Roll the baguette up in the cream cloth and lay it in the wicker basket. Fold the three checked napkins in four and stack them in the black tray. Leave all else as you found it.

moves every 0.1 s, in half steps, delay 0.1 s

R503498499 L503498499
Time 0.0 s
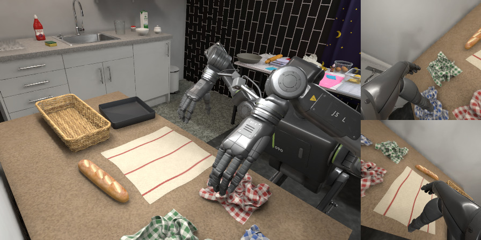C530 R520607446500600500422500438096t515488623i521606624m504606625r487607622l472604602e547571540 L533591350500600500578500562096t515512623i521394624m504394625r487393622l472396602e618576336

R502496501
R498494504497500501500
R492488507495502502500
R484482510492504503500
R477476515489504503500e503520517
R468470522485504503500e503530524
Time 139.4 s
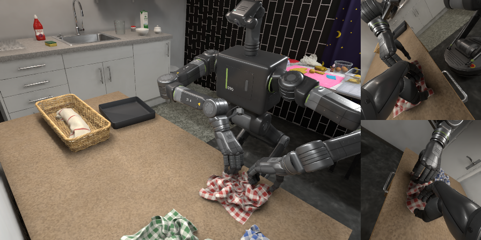C530 R552641413504600493543492410027t515526624i521567625m504568625r487569621l472570610e490599499 L577643395499600502567502426040t515480624i521425625m504426625r488425622l472423609e660593407

R500524500502498501500 L499514502
R501518503 L499510502
R501512503 L501506503
hold
hold
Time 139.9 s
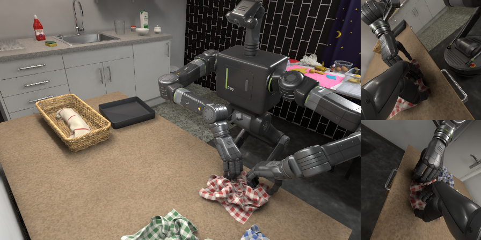C530 R552646412503600494544493411027t515526624i521567625m504568625r487569621l472570610e490599499 L577647395499600502567502426040t515480624i521425625m504426625r488425622l472423609e659593407

R501498503
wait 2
Rt500506500i500497500m500495500r500495500l501494500 L497498501t500496500i500504500m500505500r499505500l500505500
R499500502
Ri500497500m500495500r500495500l500494500 L497498501t500496500i500504500m500505500r500505500l500505500
R501500503t500505500i500497500m500495500r500495500l500494500 Lt500496500i500504500m500505500r500505500l500505500
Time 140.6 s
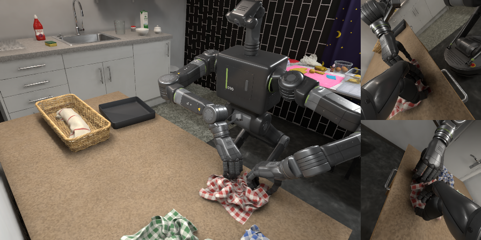C530 R552647412503600494544493411018t515531625i521565625m504564625r487564621l473565610e490599499 L576647394499600502567502426032t515477624i521429625m504430625r487429622l472428609e659594407

Rt500504500i500497500m500495500r500495500l500494500 L497498501i500504500m500505500r500505500l500505500
Rt500505500i500497500m500495500r500495500l500494499 Lt500497500i500504500m500505500r500505500l500505500
Rt500505500i500497501m500495500r500495500l500494499 Lt500496500i500504500m500505500r500505500l500505500
Rt500505500i500497501m500495500r500495500l500494500 Lt500496500i500504500m500505500r500505500l500505500
Rt500505500i500495500m500495500r500495500 Lt500496500i500504500m500505500r500505500l500505500
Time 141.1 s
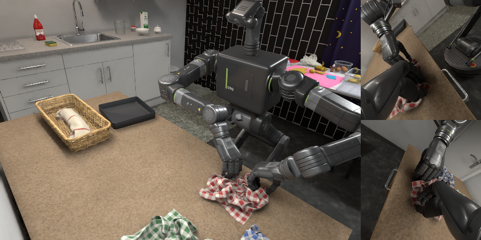C530 R552647412503600494544493411006t515538625i521560626m504556626r487557622l472555609e491600499 L576647394499600502567502426021t515472624i521435625m504438625r487437622l472436609e659594407

Rt500505500i500493500m500494500r500495500l500495500 Lt500496500i500504500m500505500r500506500l501505500
Rt500506500i500494500m500494500r500495500 Lt500496500i500504500m500505500r500506500l501505500
Rt500507499i500493499m501493499r500495500 Lt500496500i500504500m500506500r500506500l500505500
Rt500503499i500491498r500496500 Lt500496500i500504500m500506500r500506500l500505500
Rt500506498i500494498m501496498 Lt500495500i501504500m500506499r500506500l500505500
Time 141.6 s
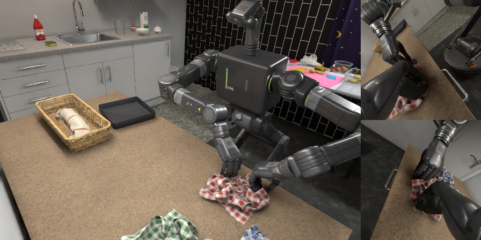C530 R552647412503600493544493411000t515539626i521555627m504551627r487549622l472550609e491599499 L576647394499600502567502426007t515466624i520441625m504446626r487445622l472444609e659594407

Rt501515495i499492497m500494497 Lt500495500i501504500m500506499r500506499l500505500
Rt502524492i499489496m500492496 L499498502t500495500i500505500r500505499l500505500
Rt503530489i499488495m501491495 Lt500495500i500505500m500503500
Ri499488495 Lt500493500i500506500
R499500502m501490495 Lt500492499i500506499
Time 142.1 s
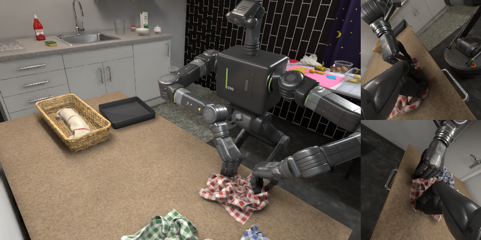C530 R552647412503600494544493411000t515538626i522551626m504551627r487547622l472549609e491599499 L576647394499600502567502426000t515463625i521447626m504451626r487453621l472451609e659594407

L501498503t500494498i499503499
Lt501486495i499508497m501506497
Rt502530488 Lt502477492i499511496m501508496
Rt502530489i498487495 Lt502472489i499512495m501509495
hold
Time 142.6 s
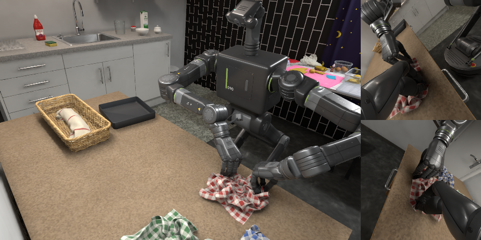C530 R552647412503600494544493411000t515538626i522551626m502550627r487547622l472549609e491599499 L576647394499600502567502426000t516462626i522450625m503451627r487453621l472451609e659594407

Lt502473489
Rt503531488i498485494
hold
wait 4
R499494502 L499492502
R499488502 L499486502
